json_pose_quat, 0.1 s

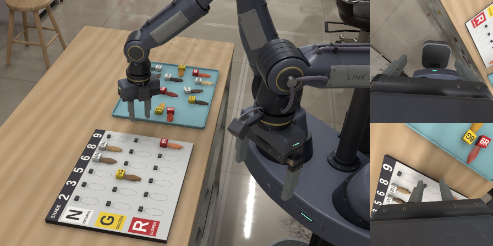R 352 -450 918, 0 0 -100, -98 21 0, 36. L 432 109 1153, 0 0 -100, 0 -100 0, 110. Camera 952 540 1748, -49 -63 -59, -80 59 3
{"right": {"position": [0.352, -0.450, 0.918], "rotation": [0.003, -0.629, 0.778, 0.000], "gripper": 0.036}, "left": {"position": [0.432, 0.109, 1.153], "rotation": [0.000, -1.000, 0.000, 0.001], "gripper": 0.110}}

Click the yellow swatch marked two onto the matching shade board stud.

{"right": {"position": [0.289, -0.465, 0.918], "rotation": [-0.001, -0.716, 0.699, -0.002]}}
